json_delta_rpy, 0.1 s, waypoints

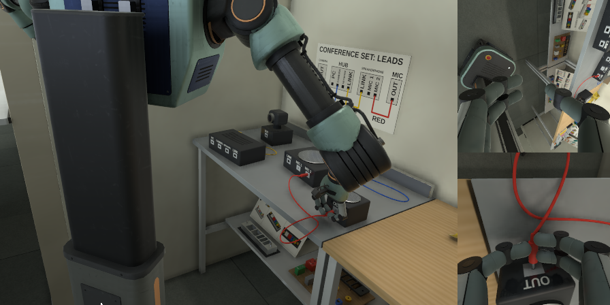R 352 -419 31, 21 9 -97, 60 78 20, 3, tips 0 -12 129, 12 8 130, -12 10 131. L 374 346 178, 13 -57 -81, 59 -62 52, 30, tips 0 24 146, 12 -23 147, -12 -23 147. Base. Camera -600 -439 608, 87 32 -39, 36 -93 3

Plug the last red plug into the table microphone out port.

{"right": {"position": {"x": -0.4, "y": -4.4, "z": 0.0}, "rotation": {"roll": -19.4, "pitch": 14.9, "yaw": -2.8}, "grip": 0.00, "thumb": {"thumb_x": 0.0, "thumb_y": 14.0, "thumb_z": -9.6}, "index": {"index_x": 0.0, "index_y": -10.2, "index_z": -6.2}, "middle": {"middle_x": 0.0, "middle_y": -12.5, "middle_z": -7.3}}, "left": {"position": {"x": -0.7, "y": -0.2, "z": 0.3}, "rotation": {"roll": 0.1, "pitch": -0.1, "yaw": 0.0}, "thumb": {"thumb_x": 0.0, "thumb_y": 0.4, "thumb_z": 0.3}, "index": {"index_x": 0.0, "index_y": -0.3, "index_z": 0.1}, "middle": {"middle_x": 0.0, "middle_y": -0.3, "middle_z": 0.1}}, "base": {"forward": 0.3, "left": 0.7, "turn_left": 0.0}}
